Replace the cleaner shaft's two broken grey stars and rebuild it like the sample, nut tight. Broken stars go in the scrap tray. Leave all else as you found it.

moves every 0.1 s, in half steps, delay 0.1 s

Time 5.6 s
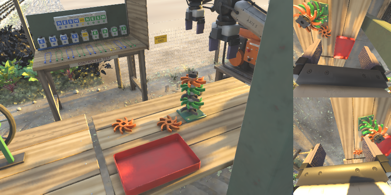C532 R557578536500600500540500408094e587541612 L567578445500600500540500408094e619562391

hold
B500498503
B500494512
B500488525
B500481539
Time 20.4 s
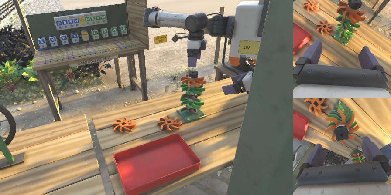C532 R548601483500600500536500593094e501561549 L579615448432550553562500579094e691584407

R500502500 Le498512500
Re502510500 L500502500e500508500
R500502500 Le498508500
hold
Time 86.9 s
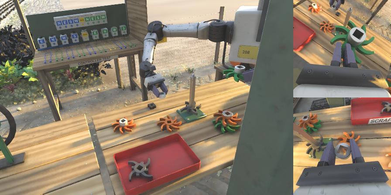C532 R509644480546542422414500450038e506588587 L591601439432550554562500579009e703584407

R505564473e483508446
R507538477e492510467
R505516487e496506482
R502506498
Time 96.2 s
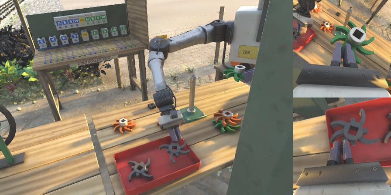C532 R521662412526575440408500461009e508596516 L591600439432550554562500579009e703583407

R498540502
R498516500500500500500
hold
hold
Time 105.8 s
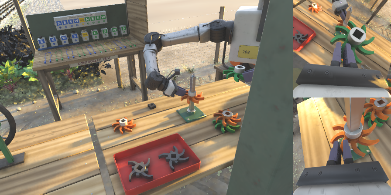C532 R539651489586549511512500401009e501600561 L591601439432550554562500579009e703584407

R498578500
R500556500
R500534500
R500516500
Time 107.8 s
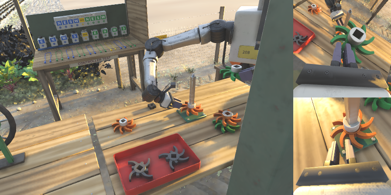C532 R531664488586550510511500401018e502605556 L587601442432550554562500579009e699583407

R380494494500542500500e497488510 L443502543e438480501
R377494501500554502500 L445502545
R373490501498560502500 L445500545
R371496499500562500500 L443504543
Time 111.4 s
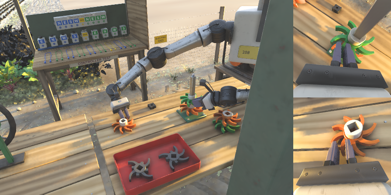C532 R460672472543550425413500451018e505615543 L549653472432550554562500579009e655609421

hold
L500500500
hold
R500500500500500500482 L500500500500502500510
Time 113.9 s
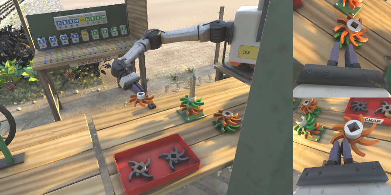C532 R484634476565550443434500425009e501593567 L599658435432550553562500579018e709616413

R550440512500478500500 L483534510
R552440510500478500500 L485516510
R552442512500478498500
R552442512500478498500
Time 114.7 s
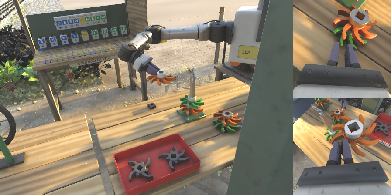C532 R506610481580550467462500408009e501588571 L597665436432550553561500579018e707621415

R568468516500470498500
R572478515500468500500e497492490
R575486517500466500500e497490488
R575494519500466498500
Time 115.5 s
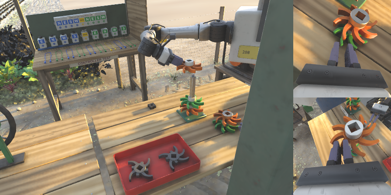C532 R535603488586550505505500400009e501586568 L597665436432550553561500579018e707621415

R512530503
R502518500
R498506500
hold
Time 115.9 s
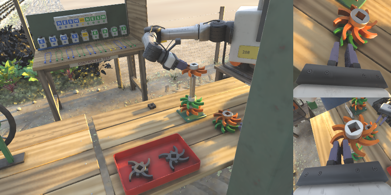C532 R539609489586550510512500401009e500588567 L597665436432550553561500579018e707621415

hold
R500510498
R500520498
R500528498
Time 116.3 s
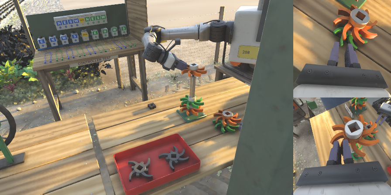C532 R539610489586550510511500401009e500588566 L597665436432550553561500579018e707621415

R500530500
R500532500
R500532500
R500532500
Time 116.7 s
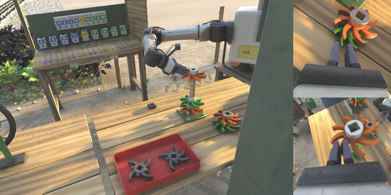C532 R539616489586550510511500401009e501590566 L597665436432550553561500579018e707621415

R500532500
R500532500
R500536500
R500548500
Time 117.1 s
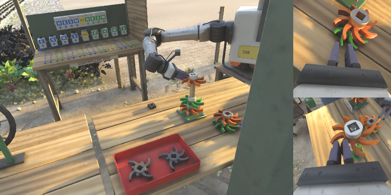C532 R539623489586550510511500401009e501591566 L597665436432550553561500579018e707621415

R500560500
R500570500
R500572500e500516486
R500556500
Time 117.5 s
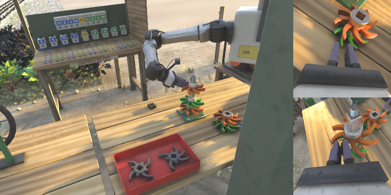C532 R539634489586550510511500401009e501595565 L597665436432550553561500579018e707621415

R500534500
R500516502
hold
hold
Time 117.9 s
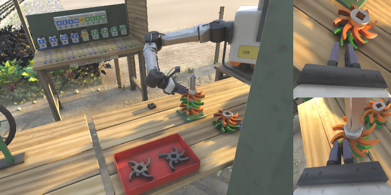C532 R539643489586550510511500401009e501597563 L597665436432550553561500579018e707621415

hold
R498500500500500500510
R498500500500500500509
hold
R500500500
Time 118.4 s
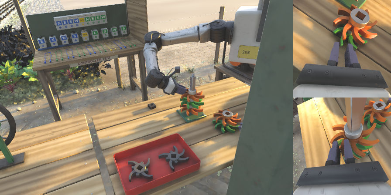C532 R539643489586550510511500401018e501597563 L597665436432550553561500579018e707621415

R494500499 L496502502
R481498496 L489508509
R457496495 L476518519
R433496492 L463528529500502500500
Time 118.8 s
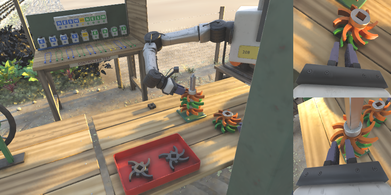C532 R537643489586550510511500401018e501597563 L595667438432550553561500579018e706622415

R431496492 L459530531e456516505
R447496494 L469520524e464508502
R469498496 L483510512
L495504505
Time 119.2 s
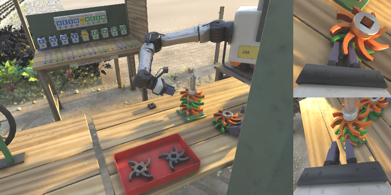C532 R523642488586550510511500401018e501597560 L588672443432550554562500578018e698625416

hold
hold
hold
R500500500500500500540 L502498500500500500482
R500500500500500500540
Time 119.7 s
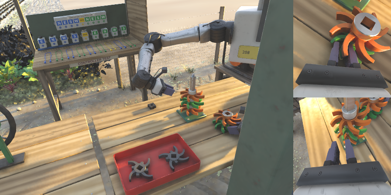C532 R523642487586550510511500401018e501597560 L588672444432550554562500578018e697625416

R500500500500500500540 L500500500
R500500500500500500540
R500500500500500500534
hold
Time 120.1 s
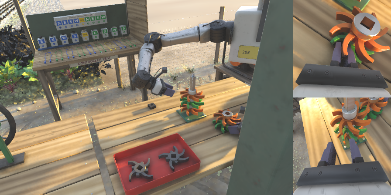C532 R523642487586550510511500401041e501597560 L588672444432550554562500578010e697625416

hold
hold
hold
hold
R496502502500498504500 L500494500
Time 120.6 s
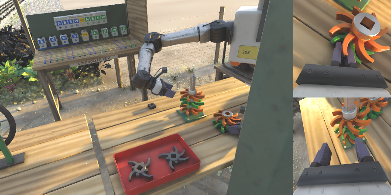C532 R523642487586550510511500401062e501597560 L588672444432550554562500578009e697625416

R489504507499496512500 L500482500
R476510515497492527500 L498460500
R459516525493486543500 L496438498
R444522533487480558500 L494424503
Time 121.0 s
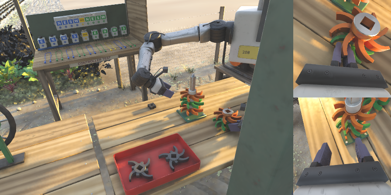C532 R520644490578561513516500401062e501596561 L588667444432551553562500578009e697622415

R430526539482476571500 L491420507
R425526543479474575500 L485424512e488450483
R422524542475474576500 L481426512e484452486
R428528537476476569500 L480426515e480452488
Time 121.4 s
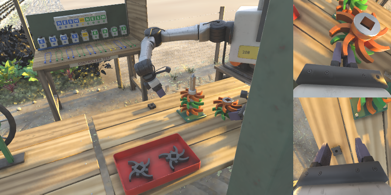C532 R504650499531595511535499406062e502590573 L585649445432551553562500578009e696609410

R439536530479480557500 L480426515e480450488
R460542519482486538500 L480426515e479450490
R479542509490492519500 L480426515e481452492
R492530503 L480424515502500502500e481450494
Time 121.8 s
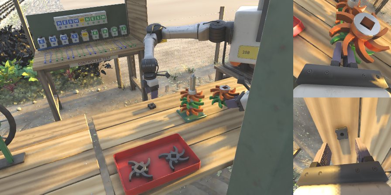C532 R495657503502600501545500411062e504589581 L581636448432551553562500578009e692601409

R498514498500500502500 L479428513e479454496
L479426513
L480428517
L476428519
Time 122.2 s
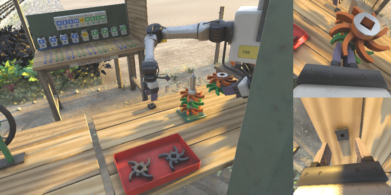C532 R494659503500600500545500411062e504590581 L576619452432550554562500578009e687588408

L472430519
R498500500 L466436522
L457446529
L450458536
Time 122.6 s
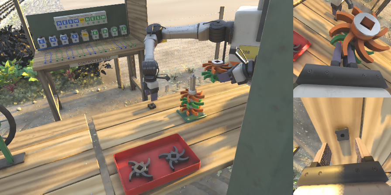C532 R494660503500600501545500411062e504590581 L569606457432550554562500578009e679579409

L443472541
L441486543
L439494546502500502500e434480524
L445504541e437486526
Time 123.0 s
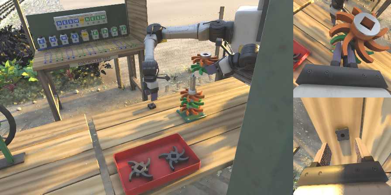C532 R494660504500600501545501411062e504590581 L559602465432550554562500578009e669576412

L450516534e446500523
L465526524e458514517
L483530512e477516509
L496524502e496516500
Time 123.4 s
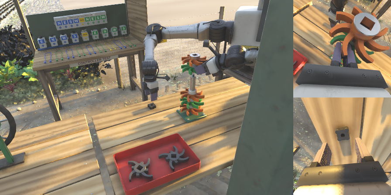C532 R494659504500600501545501411062e504590581 L549606471432550554562500578009e657574417

Le502512498
L500502500
hold
hold
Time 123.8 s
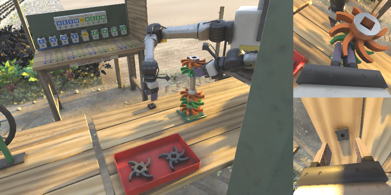C532 R494659503500600500545500411062e504589581 L549609471432550554562500578009e656576417

R502516500 L502506500
R502534498 L502516500502498500500
R500558498 L502524500
R500568498 L500526500
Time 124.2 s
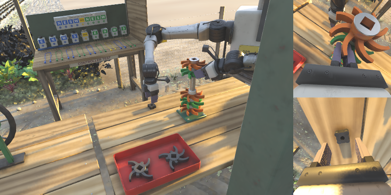C532 R494666503500600501545501411062e503591579 L549612471432550553561500579009e656578417

R500560500 L500528500
R500542500498498500500 L500530500
R500520500 L500530500
R500506500 L500530500
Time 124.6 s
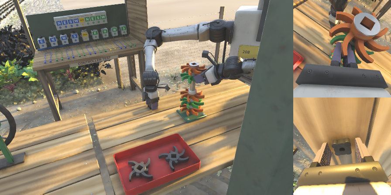C532 R494676503500600500546500411062e503594577 L549618471432550553561499579009e656581417

L500530500
L500528500
L500528500
L500530500
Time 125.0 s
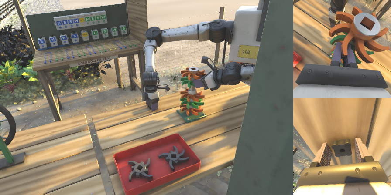C532 R495676503500600500546500411062e503594576 L550624472432550553561500579009e656585417

R500500500 L500530500
L500528500
L500524500
L500518500
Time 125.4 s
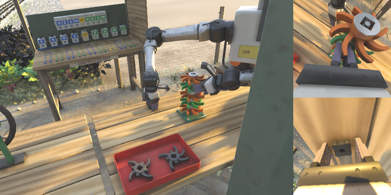C532 R495676503500600500546500411062e503594576 L549631472432550553561500579009e655590417

L500510500
hold
hold
R500500500500500500460 L500498500498500500510
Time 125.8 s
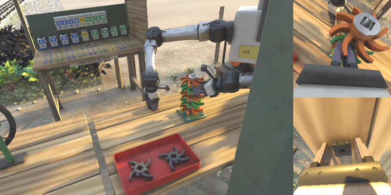C532 R495676503500600500546500411062e503594576 L549633472432550553561500579009e655592418

R500500500500500500460 L500498500498500500509
R500500500500500500460
R500500500500500500460 L500500500
R500500500500500500460
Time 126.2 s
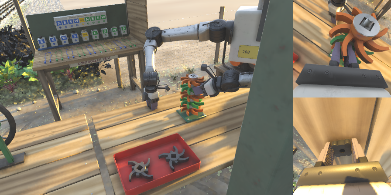C532 R495676503500600500546500411042e503594576 L549632472432550553561501579018e655591418

R500500500500500500490
R500498500500500500490 L502500498
R500484500500500500490 L511500491
R500464498 L524498481
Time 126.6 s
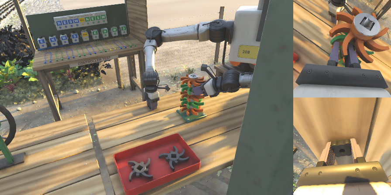C532 R495675503500600500546500411041e503594577 L550633471432550553561500579018e656591417

R505434495500496500500 L548496462
R515410494502490500500 L570492445
R531394488500478500500 L583480436
R542392483500470500500 L587468433
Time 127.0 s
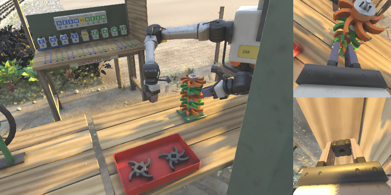C532 R497660502500600500550500414041e503591580 L561631463432550553561500579018e666592413

R548392482500464500500 L585460433e604492475
R552390480502462500500e497484490 L583460434e599496482
R554390479502460500500 L579458436e597494488
R552388478500460498500e495478472 L572460443e586492494
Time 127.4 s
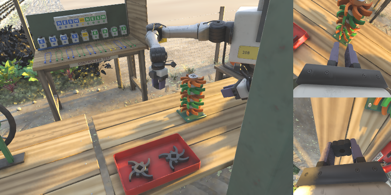C532 R508634498499600500573500432041e503586580 L581622447431550553561500579018e692591407

R554392479502460498500 L553472457
R556390477500458500500 L533482474
R563408474500450500500 L515494488
R575420471500442500500
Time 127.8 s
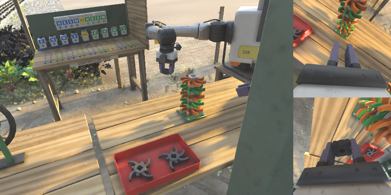C532 R520613493500600499591500458041e501583571 L589618441432550553561500579018e702591407

R584446466502438500500
R588470465502436500500
R586490465502436498500
R579500468500440498500e499494428
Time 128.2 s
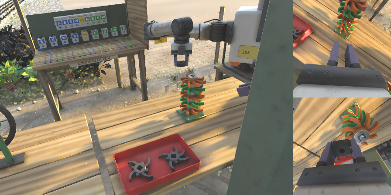C532 R536605487499600500600501497041e500581559 L589618440432550553561500579018e702591407

R564514476500452498500e501500443
R544528483500466500500e501504462
R523538491500482500500
R508534497
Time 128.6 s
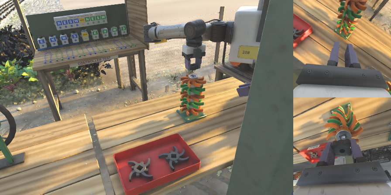C532 R548609483500600500596500528041e500580547 L589618440432550553561500579018e701591407

R502522500 L500500500
hold
hold
hold
R498506502 L500500500500500500540
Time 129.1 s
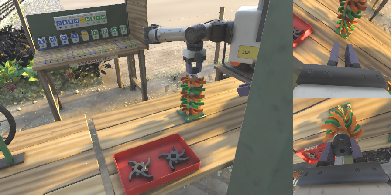C532 R548613482500600500596500529041e500582546 L589618440432550553561500579018e702591407

R496514502 L500500500500500500540
R498518502 L500500500500500500540
R500514500 L500500500500500500540
L500500500500500500540
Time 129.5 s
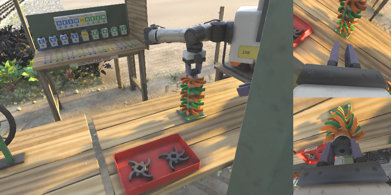C532 R548615483500600500596500529041e500583547 L589618441432550553561500579019e702591407

R498502500 L500500500500500500540
L500500500500500500540
L500500500500500500540
L500500500500500500539
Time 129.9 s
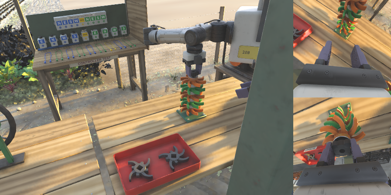C532 R548616483500600500596500529041e500584547 L589618440432550553561500579059e702591407

hold
hold
hold
hold
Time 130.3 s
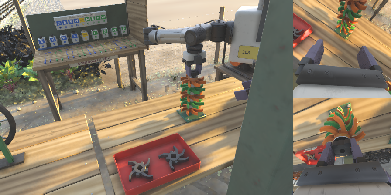C532 R548616483500600500596500529041e500584547 L589618440432550553561500579091e702591407

R498502500500548500500
R498502500500596500500
R498502500500618500500
R498502500500620500500e500492504
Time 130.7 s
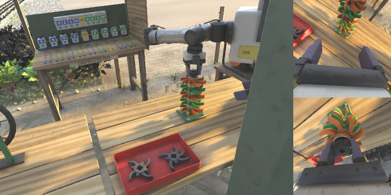C532 R548616483500600500600500497041e500584547 L589618440432550553561500579094e702591407

R498502500500622500500
R498502500500622500500 L498500500
R498502500500622500500
R498502500500622500500e500496502
